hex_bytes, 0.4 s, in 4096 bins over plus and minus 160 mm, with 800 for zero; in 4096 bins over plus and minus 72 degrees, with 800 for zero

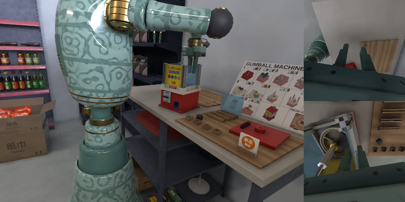R 209 108 907, 0 100 0, 68 0 -73, 16. L 37 -44 1394, 0 100 0, 98 0 18, 30. Base. Camera 1143, 1 29 96, 100 -3 0

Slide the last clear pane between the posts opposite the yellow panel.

8017FE784800800800DA6800800800800800800BA8800800800
